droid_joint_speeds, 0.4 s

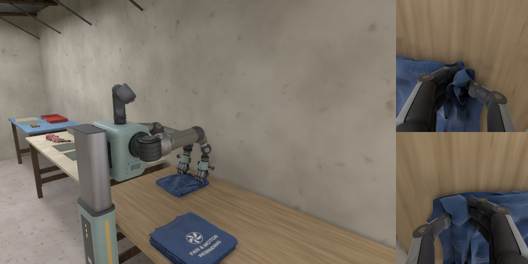R joints 93 -1 -126 49 -68 32 -40, 621 -68 36, -13 0 -99, -99 -6 13, 24, tips 0 -22 145, 23 19 147, 0 20 147, -23 19 147. L joints 88 -4 -140 31 -72 50 -53, 628 148 22, -25 0 -97, 97 -1 -25, 9, tips 0 10 141, 23 -12 145, 0 -17 146, -23 -14 145. Torso joints 724. Base. Camera -570 -1180 804, 69 68 -24, 70 -71 1

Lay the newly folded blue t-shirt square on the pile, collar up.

[-0.01, -0.09, -0.09, -0.15, 0.02, 0.10, -0.12, 0.60, 0.000, -0.032, 0.000, 0.000, 0.034, 0.001, 0.000, 0.033, 0.000, 0.000, 0.033, 0.000, 0.00, 0.00, 0.00, 0.00, 0.00, 0.00, 0.00, 1.00, 0.000, 0.000, 0.000, 0.000, 0.000, 0.000, 0.000, 0.000, 0.000, 0.000, 0.000, 0.000, 0.000, 0.000, 0.000, 0.000]
